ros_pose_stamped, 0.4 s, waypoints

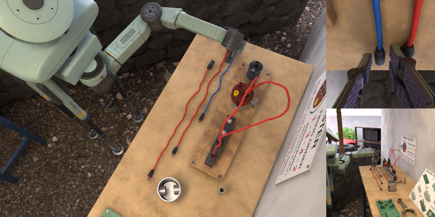R 691 472 27, 0 50 -87, -100 0 0, 27. Camera 860 -307 1145, -28 28 -92, 87 48 -11
pose: {position: {x: 0.6906, y: 0.4720, z: 0.0267}, orientation: {x: -0.682, y: 0.685, z: 0.182, w: 0.181}}
gripper: {position: 0.0265}

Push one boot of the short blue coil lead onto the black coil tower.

pose: {position: {x: 0.6907, y: 0.4721, z: 0.0258}, orientation: {x: -0.681, y: 0.685, z: 0.182, w: 0.181}}
gripper: {position: 0.0074}
